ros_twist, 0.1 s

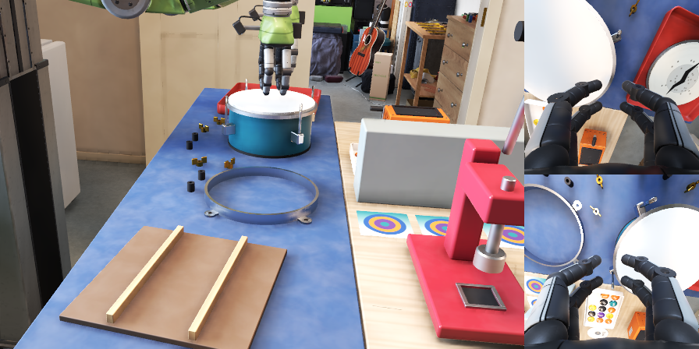R 567 -115 175, 0 0 -100, -22 97 0, 28, tips 18 -22 147, 18 22 147, -18 22 146, -18 -22 146. L 574 109 175, 0 0 -100, -22 98 0, 28, tips 18 22 147, 18 -22 147, -18 -22 146, -18 21 146. Base. Camera 635 -1251 459, -7 91 -40, 99 9 4

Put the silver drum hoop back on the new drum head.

right_twist: {linear: {x: 0.020, y: 0.013, z: 0.004}, angular: {x: 0.01, y: -0.02, z: -0.56}}
right_gripper: {position: 0.027}
right_thumb: {thumb_x: 0.000, thumb_y: 0.000, thumb_z: 0.000}
right_index: {index_x: 0.000, index_y: 0.000, index_z: 0.000}
right_middle: {middle_x: 0.000, middle_y: 0.000, middle_z: 0.000}
right_ring: {ring_x: 0.000, ring_y: 0.000, ring_z: 0.000}
left_twist: {linear: {x: 0.005, y: -0.010, z: -0.001}, angular: {x: 0.00, y: 0.01, z: -0.51}}
left_gripper: {position: 0.027}
left_thumb: {thumb_x: 0.000, thumb_y: 0.000, thumb_z: 0.000}
left_index: {index_x: 0.000, index_y: 0.000, index_z: 0.000}
left_middle: {middle_x: 0.000, middle_y: 0.000, middle_z: 0.000}
left_ring: {ring_x: 0.000, ring_y: 0.000, ring_z: 0.000}
cmd_vel: {linear: {x: 0.000, y: 0.000}, angular: {z: 0.00}}
